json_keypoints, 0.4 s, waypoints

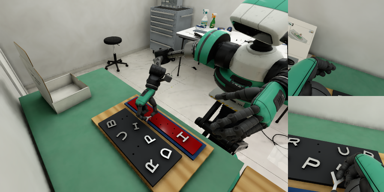R 490 -169 64, 4 43 -90, 99 -10 0, 12, tips 17 27 107, 18 65 108, 6 45 63, -10 42 56, -22 41 51. L 471 92 305, 40 -71 -58, -86 -51 4, 96, tips 15 12 123, 21 -106 124, 4 -106 125, -13 -107 122, -28 -104 102. Camera 786 207 573, -46 -64 -62, -81 59 -1
{"right": {"points": [484.7, -221.5, 171.8, 473.6, -167.8, 63.8, 505.9, -171.2, 63.7], "thumb": [17.4, 27.4, 106.8], "index": [17.7, 65.0, 107.8], "middle": [6.2, 44.7, 63.4], "ring": [-10.1, 41.9, 56.5], "little": [-21.7, 41.3, 51.0]}, "left": {"points": [423.5, 178.0, 374.3, 421.4, 62.9, 307.1, 521.1, 121.9, 303.0], "thumb": [15.0, 12.0, 123.1], "index": [21.1, -105.6, 124.2], "middle": [4.0, -106.2, 125.3], "ring": [-12.6, -106.9, 121.5], "little": [-28.1, -104.4, 102.2]}}

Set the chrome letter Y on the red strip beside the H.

{"right": {"points": [443.6, -143.8, 164.4, 429.0, -92.1, 56.6, 448.9, -90.8, 56.4], "thumb": [18.2, 36.5, 102.8], "index": [18.7, 56.1, 103.7], "middle": [6.2, 45.3, 62.7], "ring": [-10.4, 42.4, 56.4], "little": [-21.4, 41.4, 50.8]}, "left": {"points": [423.3, 178.0, 374.3, 421.2, 62.9, 307.0, 521.0, 122.0, 303.0]}}
